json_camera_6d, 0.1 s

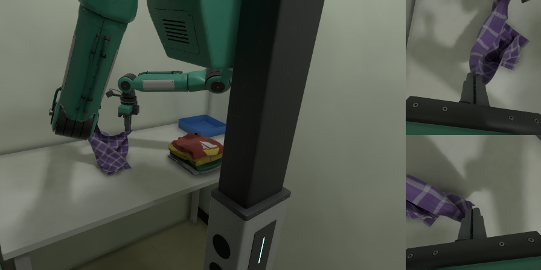R -334 -29 1263, -13 89 43, 12 -42 90, 2. L -452 -46 1117, -11 89 44, 79 35 -50, 2. Base. Camera 603, 9 -92 -38
{"right": {"position": [-0.334, -0.029, 1.263], "rotation": [-0.985, -0.167, 0.049, 0.116, -0.419, 0.901], "gripper": 0.002}, "left": {"position": [-0.452, -0.046, 1.117], "rotation": [0.599, -0.292, 0.745, 0.793, 0.349, -0.500], "gripper": 0.002}, "base": [0.000, 0.000, 0.000]}

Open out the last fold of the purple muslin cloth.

{"right": {"position": [-0.325, -0.052, 1.241], "rotation": [-0.990, -0.128, -0.059, 0.006, -0.454, 0.891], "gripper": 0.000}, "left": {"position": [-0.455, -0.055, 1.099], "rotation": [0.626, -0.266, 0.733, 0.766, 0.384, -0.515], "gripper": 0.000}, "base": [0.000, 0.000, 0.000]}
